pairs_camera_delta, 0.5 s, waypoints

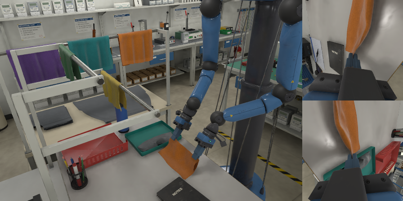R 133 215 1252, -47 88 10, -72 -32 -61, 3. L 225 285 1105, -48 87 9, 72 32 62, 2. Base. Camera 834, -5 -89 -45

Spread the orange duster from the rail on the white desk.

R: position x=+22 y=+14 z=+21 rotation rx=-0.2 ry=-0.2 rz=+0.4 grip=-3 | L: position x=+22 y=+15 z=+21 rotation rx=-0.6 ry=-0.5 rz=+0.9 grip=-2
